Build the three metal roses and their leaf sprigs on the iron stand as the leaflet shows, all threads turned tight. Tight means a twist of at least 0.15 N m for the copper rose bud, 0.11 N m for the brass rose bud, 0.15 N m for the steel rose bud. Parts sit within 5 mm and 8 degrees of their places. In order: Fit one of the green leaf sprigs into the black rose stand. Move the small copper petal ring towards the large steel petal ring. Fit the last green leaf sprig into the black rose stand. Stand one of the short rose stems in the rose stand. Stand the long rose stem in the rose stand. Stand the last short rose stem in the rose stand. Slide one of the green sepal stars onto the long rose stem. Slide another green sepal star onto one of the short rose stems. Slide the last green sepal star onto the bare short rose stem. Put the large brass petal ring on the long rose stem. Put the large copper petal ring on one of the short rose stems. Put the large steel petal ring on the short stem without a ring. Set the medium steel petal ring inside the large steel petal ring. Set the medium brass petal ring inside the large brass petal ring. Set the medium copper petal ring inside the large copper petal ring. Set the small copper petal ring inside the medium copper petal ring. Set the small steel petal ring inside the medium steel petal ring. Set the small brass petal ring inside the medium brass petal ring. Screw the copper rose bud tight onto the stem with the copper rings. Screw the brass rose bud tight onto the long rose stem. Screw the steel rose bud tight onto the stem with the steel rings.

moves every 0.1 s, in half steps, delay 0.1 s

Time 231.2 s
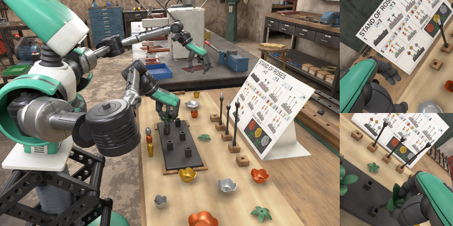C526 R494613461502600498599499515000t516536623i516556624m506545563r490543556l478542551e470566372 L530595559501600499404501529043t515482624i524424625m506425625r490460566l479461559e427568582

R500526502494504497500
R498522500
R500516500
R498512500500500498500
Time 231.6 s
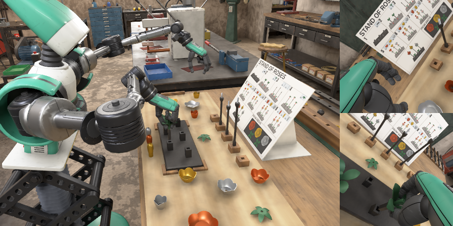C526 R494618461504600494599497513000t516536623i516556624m506545563r490543556l478542551e471568374 L530596559501600499404501529043t515482624i524424625m506425625r490460566l479461559e427568582

R500510500
R500508500
R500508500
hold
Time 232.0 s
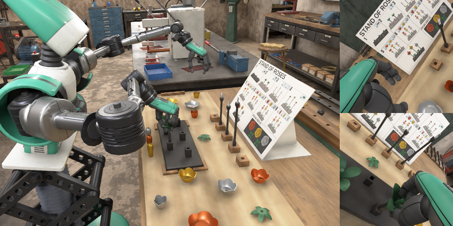C526 R494620461505600494599496513000t516536623i516556624m506545563r490543556l478542551e471569374 L530596559501600499404501529043t515482624i524424625m506425625r490460566l479461559e427568582

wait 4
R498498500
hold
hold
hold
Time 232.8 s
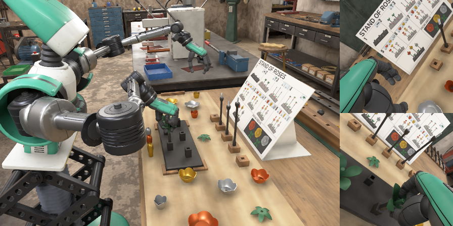C526 R494621461505600494599496513000t516536623i516557624m506545563r490543556l478542551e471569374 L530596559501600499404501529043t515482624i524424625m506425625r490460566l479461559e427568582

R500506500
R500516500e502502504
R500522500e502502502
R498522500
R498518500
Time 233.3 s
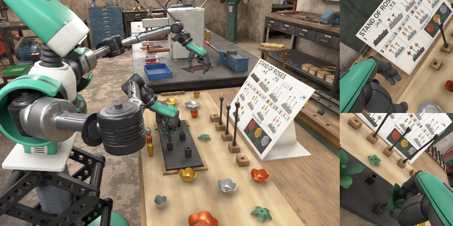C526 R494624461505600494599496512000t516536623i516556624m506545563r490543556l478542551e471570374 L530596559501600499404501529043t515482624i524424625m506425625r490460566l479461559e427568582

R498516500
R500512500
R500510500
R500506500
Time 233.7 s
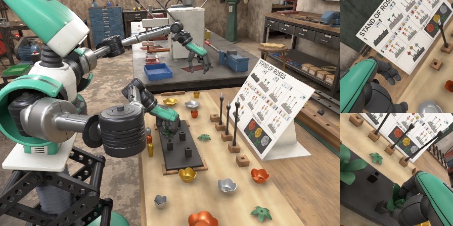C526 R494627461505600494599496513000t516536623i516557624m506545563r490543556l478542551e472571374 L530595559501600499404501529043t515482624i524424625m506425625r490460566l479461559e427568582

hold
hold
Rt501503499i501496499 L507494477500494500500t500495500i500505500m500505500
Rt500499500i500499500 L516488449500490500500
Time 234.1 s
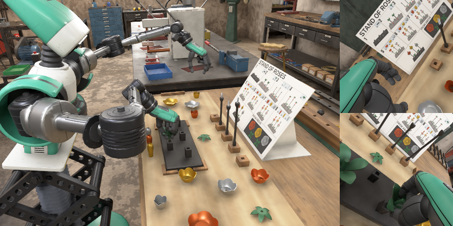C526 R494628461505600494599496513000t516536623i516557624m506545563r490543556l478542551e472572374 L530596559501600499404501529042t515482624i524424625m506425625r490460566l479461559e428568582

Ri500501500 L524484424500486500500i500505500m500505500
R498498500t500499500i500501500 L528482413500482500500t500496500i500505500m500504500
R498482500t500498500i500502500 L531482403502478500500t500496500e549474461
R498462500t500497500i499502500 L531480399502478498500t500498500i500502500e553472454
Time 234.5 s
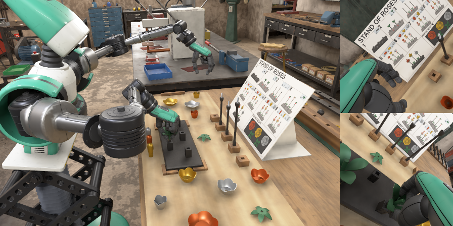C526 R494627461505600494599496513003t515534623i516559625m506545562r490543556l478542551e472571375 L535592543500600499402501518030t515476624i524432625m506432625r490460566l479461559e436565576

R500442500t500490500i499510500m500499504r500498503l500498503 L532482397500478498500t501490498i499505499m500505499r500500498l500500499e554474448
R500434498t500482500i499515500r500497504l500499503 L532488397500478500500t500499500i500501500m500501500r501500500l500500501e555476440
R511438489500496500500t500476500i500520500m500499507r500498507l500499503 L533494399500478500500i500499500m500499500l500500501
R525448477500492502500t500483500i500515500m500500506l501498504 L531500405500480498500r500500501
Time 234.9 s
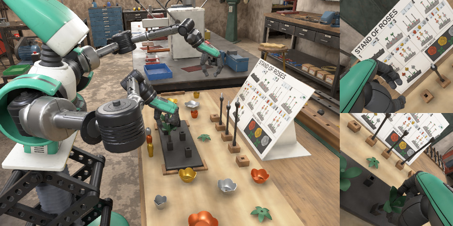C526 R494616461505600494599496513024t515519624i515572625m506544566r490541560l478541553e470566373 L542590522500600499400500502022t515471624i523435625m506434625r490460566l478461559e448560564

R541456458500490502500t500496500i500507500m500500506r500500504 L525510418500482498500
R552456445502488500500t500503501i500500501m500500504r500500502l501499503 L521520434500484500500
R564458435502486500500r500500502 L515530457500488500500
R570458427502484502500i500499500l500500502 L507532475500492498500
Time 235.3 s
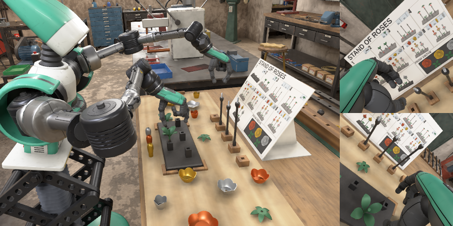C526 R503607452504600495598497521037t515511624i515582626m506543573r490540565l479539558e463565362 L548592507500600499401500489026t515474624i523433625m506433625r490460566l478461560e455560553

R573460426502482502500 L501522490500494498500
R573462426502482500500 L500508498
R575462424502484500500e469500470 L500500502500500500500
R575462424502484500500e478496481 Le498494502
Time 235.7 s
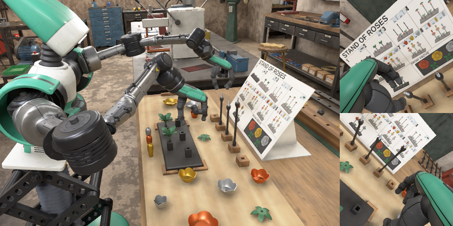C526 R518599437503600497595498533036t515512625i515581625m506543574r490540566l478539559e455566354 L549596505501600500401501486026t515474624i524433625m506433625r490460566l478461560e456561552

R575462424502484502500
R575464424502482502500
R573466426502482500500
R570468429502484500500
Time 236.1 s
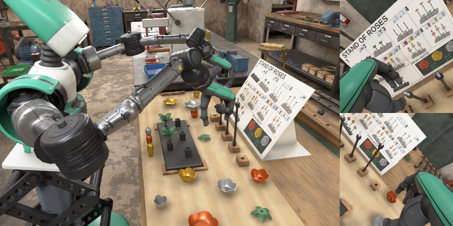C526 R534592421501600498590500544036t515512625i515581625m506543574r490540566l478539559e454566353 L549596505501600500401501486026t515474624i523433625m506433625r490460566l478461560e456560552

R563470437502486500500
R556476444500488500500
R543480456500490500500
R532484467500494500500
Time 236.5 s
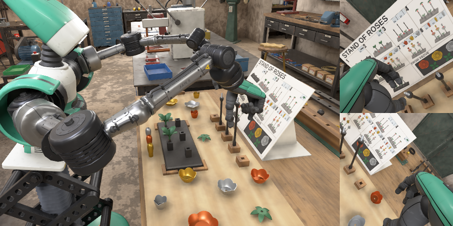C526 R547586409500600499585500552036t515512625i515581625m506543574r490540566l478539559e458565357 L549596505501600500401501486026t515474624i523433625m506433625r490460566l478461560e456560552

R518490480
hold
hold
hold
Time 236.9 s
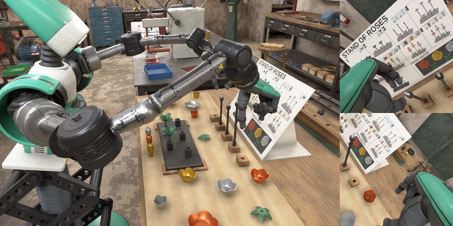C526 R550584406500600500584500554036t515512625i515581625m506543574r490540566l478539559e459565358 L549596505501600500401501486026t515474624i523433625m506433625r490460566l478461560e456560552

R498500500500498500500 L500514500
L500528498
R500500500500500500500 L500536500
L500534500
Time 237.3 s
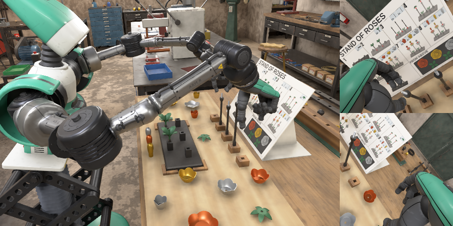C526 R550585406500600500584500555036t515512625i515581625m506543574r490540566l478539559e459565358 L549601505501600500401501486026t515474624i523433625m506433625r490460566l478461560e456562553

L500532502
L498528500
L500522500
L500516500
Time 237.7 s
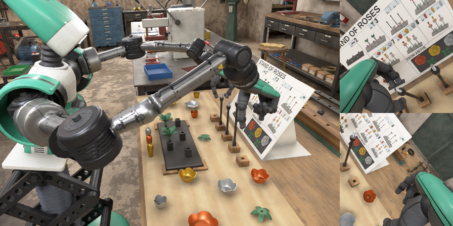C526 R550585406500600500584500554036t515512625i515581625m506543574r490540566l478539559e459565358 L549607505501600500401501486026t515474624i523433625m506433625r490460566l478461560e456565554

L500510500
hold
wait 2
Lt500495500i500504500m500504500
hold
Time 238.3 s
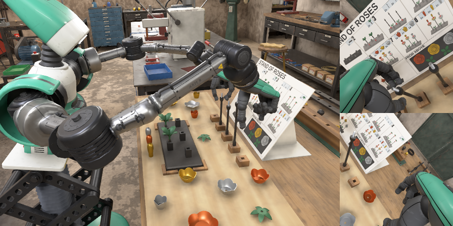C526 R550585406500600500584500554036t515512625i515581625m506543574r490540566l478539559e459565358 L549608505501600500401501486026t515473624i523433625m506433625r490460566l478461560e456565554

Lt500495500i500505500m500504500
Lt500496500i500505500m500504500
Lt500496500i500505500m500504500
Lt500496500i500505500m500505500
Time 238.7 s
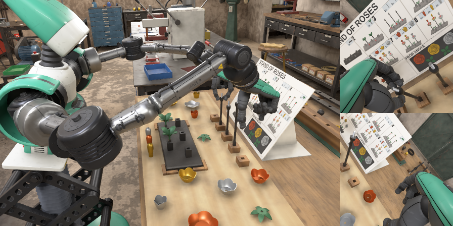C526 R550585406500600500584500554036t515512625i515581625m506543574r490540566l478539559e459565358 L549608505501600500401501486013t515467624i524440625m506438625r490460566l478461560e456565554

Lt500496500i500505500m500505500
Lt500501500m500505500
Lt500495498i500502499m500501499l500500499
Lt501488496i499504498m500503498r500500497l501500498
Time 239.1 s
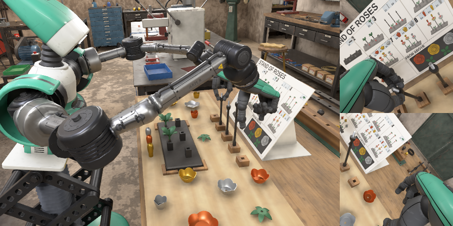C526 R550585406500600500584500554036t515512625i515581625m506543574r490540566l478539559e459565358 L549608505501600500401501486009t515467625i524444626m506443626r490460566l478461560e456565554

Lt502481493i498506497m500505496l501500497
Lt502483494i498507497m500507496r500500497
Li498508497r500500497l501500497
Lr500500497
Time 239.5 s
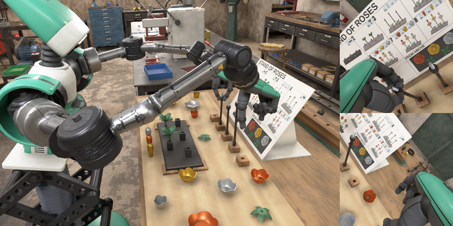C526 R550585406500600500584500554036t515512625i515581625m506543574r490540566l478539559e459565358 L549608505501600500401501486005t515463624i524443625m507442624r490460563l479461557e456565554

L498492500m499507497r500500497l500500498
L498482500r500500497l500500498
L500470500
L500462500r500499498l500499498e498480496
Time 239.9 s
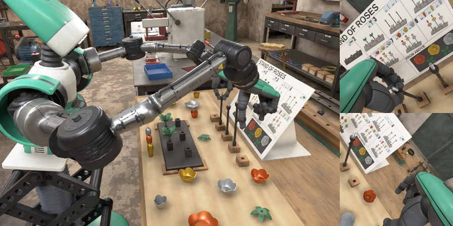C526 R551585406500600500584500554036t515512625i515581625m506543574r490540566l478539559e459565358 L549606505501600500401501486005t515463624i523443625m506442624r490460559l479461554e456564553

Re498492500 L492456501e496474500
L480452502
L464450502i499509497r499499499l500499499
L450452500498500502500
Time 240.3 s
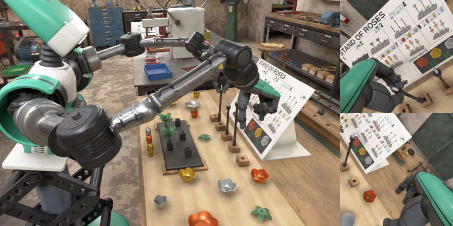C526 R551585406500600500584500554036t515512625i515581625m506543574r490540566l478539559e459564358 L546597505501600500401501486005t515463624i523443625m506442625r490459558l479460552e454560555

L437454503
L425454504r500499499l500499499
L417456503
L413456502e462478538
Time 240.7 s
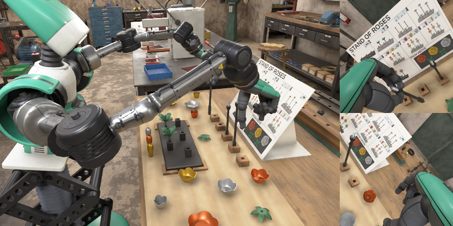C526 R551585406500600500584500554036t515512625i515581625m506543574r490540566l478539559e459564358 L533588505501600499401501486005t515463623i524444625m506442625r490458556l478458551e447557563

L415460503e460478534
L419462503
L425474504
L435472503
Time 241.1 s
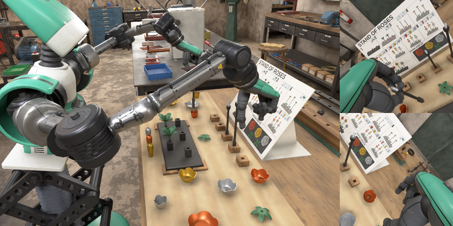C526 R550585406500600500584501554036t515512625i515581625m506543574r490540566l478539559e459565358 L516581505501600499401501486005t515463623i524444625m506442625r490458556l478458551e440554570

L439482501
L445492502
L460506502
L478522502
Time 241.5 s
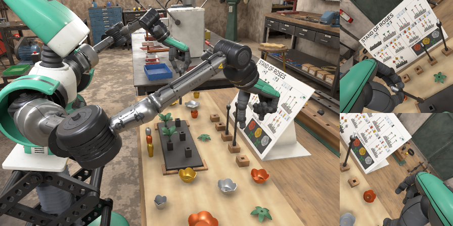C526 R550584406500600500584500554036t515512625i515581625m506543574r490540566l478539559e459565358 L504578506501600499401501486005t515463623i524444625m506442625r490458556l478458551e435554573

L492532499e495506506
L498532500500500502500
L500522500
hold
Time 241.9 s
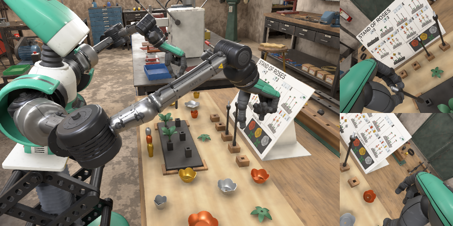C526 R551585406500600500584500554036t515512625i515581625m506543574r490540566l478539559e459564358 L502584506500600499401500486005t515463623i524444625m506442625r490458556l478458551e434555575

L500500500
hold
hold
L502514498
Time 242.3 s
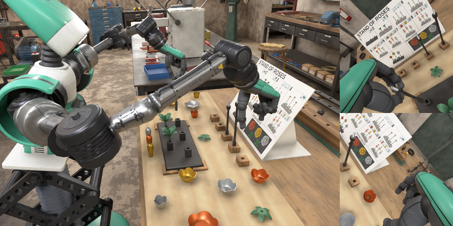C526 R550585406500600500584500554036t515512625i515581625m506543574r490540566l478539559e459564358 L502585506500600499401500486005t515463623i524444625m506442625r490458556l478458551e434555575

L504528498500500498500
L502536498
L500532500500500498500
L500526500
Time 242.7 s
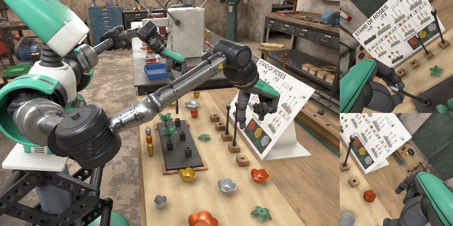C526 R550585406500600500584500554036t515512625i515581625m506543574r490540566l478539559e459564358 L503590506501600499401500486005t515463623i524444625m506442625r490458556l478458551e435558575

L500520500
L500514500t502486495i497509496r500499500
L500512500
L500510500
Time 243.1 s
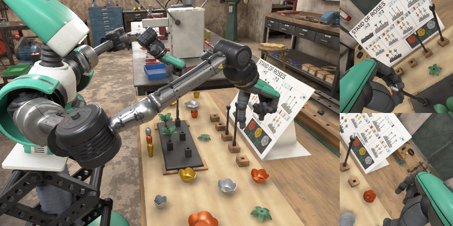C526 R550585406500600500584500554036t515512625i515581625m506543574r490540566l478539559e459564358 L503595506501600499401501486005t515463623i524444625m506442625r490457556l478458551e435560576

L498508500
L498504500
hold
hold
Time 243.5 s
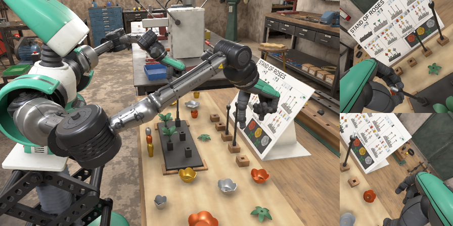C526 R550585406500600500584500554036t515512625i515581625m506543574r490540566l478539559e459564358 L503596506501600499401501486005t515463623i523444625m506443625r490457556l478458551e435560576

hold
L498508500
L498516500
L496522500
L494520499e496500504
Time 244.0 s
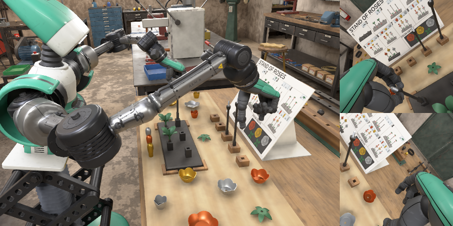C526 R550585406500600500584500554036t515512625i515581625m506543574r490540566l478539559e459564358 L503598506501600499401501486005t515463623i523444625m506443625r490457556l478458551e434561576

L496518500
L498514500
L496514500
L496512500
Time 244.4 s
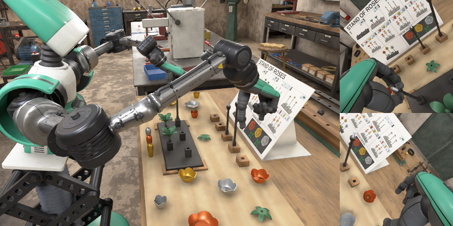C526 R550585406500600500584500554036t515512625i515581625m506543574r490540566l478539559e459564358 L502602505501600499401501486005t515463624i523444625m506443624r490457556l478458551e434562577

hold
hold
hold
Ri500501500m500500501
Rt500495501i502507501m499501512
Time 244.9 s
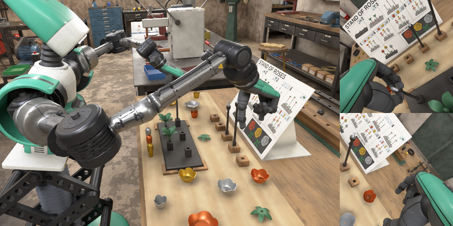C526 R550585406500600500584500554036t515512625i515582625m506543574r490540566l478539559e459564358 L502604505501600499401501486005t515463624i523444625m506443624r490457556l478458551e434562577

Rt500486501i505516501m499511532
Rt500480499i505517500m499539546
Rt500483497i506515498m501559535
Ri504508498m501543516
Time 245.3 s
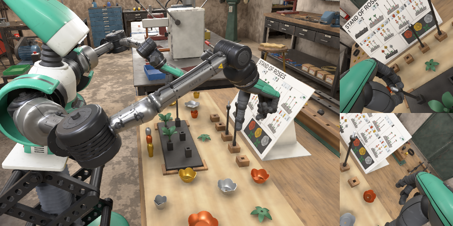C526 R550585406500600500584500554084t515492624i521602626m505581624r490540566l478539559e459564358 L502604505501600499401501486005t515463624i523444625m506443624r490457556l478458551e434562577

Rm501525502
Rm500510499
Rt500499500
hold
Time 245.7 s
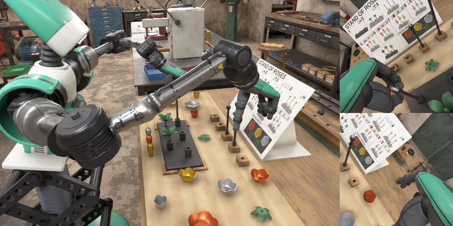C526 R550585406500600500584500554096t515488623i523605624m506606625r490540566l478539559e459564358 L502604505501600499401501486005t515463624i523444625m506443624r490457556l478458551e434562577

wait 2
R500498504t500503501i500499500m500499500 Lt501487496
R501494526500506500500t500511501i500494501m500493500 L500500500t501494499i499504499m500503499
R502488551500510500500t500516501i500489501m500488500 Lt501500500i500499500m500499500
R504484577500514500500t500513500i500487500m500487500 Lt500501500
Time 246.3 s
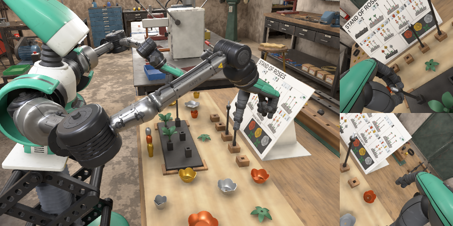C526 R551584409500600500585500552091t515495624i523600625m506602625r490540566l478539559e461563360 L502604505501600499401501486006t515464624i523443625m506442625r490457556l478458551e434562577

R506482591500518500500t500512500i500489500m500487500 L500496502i500499500m500498500
R507482601500522500500t500513500i500489500m500488500 L500482502t500502500i500498500m500498500
R506480605500522500500t500514500i500488500m500488500e532470558 L498464500t500503500i500497500m500497500
R506482607500522500500t500512500i500489500m500488500 L498450500t500507500i500492500m500493500r500502504l500500502
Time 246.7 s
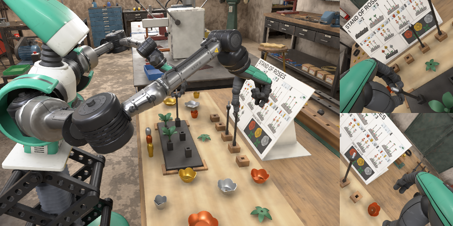C526 R552580428500600500592500540057t515513624i523584626m506585625r490540566l478539559e467559370 L502602506501600499401501486012t515466624i524440625m506439625r490457556l478458551e434561577

R506486607498522498500t500509500i500488500m500488500 L498448502i500493500r500501504l501502505
R506494605500522498500t500508500i500489500m500488500 L502460514500504500500m500496500r500503504l501503504
R507500601500520498500t500506499i500496499m500497499r500500499 L503476528500510500500i500499500r500501505l501502504
R505512585500518500500t500499500i500498500m500499500r500500501e519484568 L507494549500512500500r500501505l500500503
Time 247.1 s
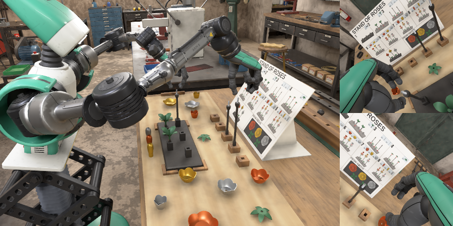C526 R553578449500600500597500525030t515525624i523569626m506569625r490540566l478539559e473555386 L502593507501600499401501488024t515473624i524433625m506433625r490460561l479461555e432560578

R502520569500516500500t500500499i500499500m500499500r500500501 L507508563500514500500r500499503l500500503
R503528545500512500500t501513497i499492499m500492499r500500498l501501499 L510520578500518500500r500500502
R501534526500508500500t500501500i500498500m500499500r500500499l500500501 L510528588500522500500
R501524508t500502500i500498500m500499500l500500501 L512532594500524500500l500500501
